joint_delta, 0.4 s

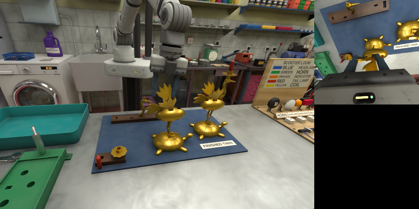R joints -30 51 68 -6 63 20, 652 322 216, 3 -8 -100, -22 97 -9, 54. Torso joints 587. Camera 1118 340 408, -89 -7 -45, -11 99 5

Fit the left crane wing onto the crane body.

R499510499498494502490
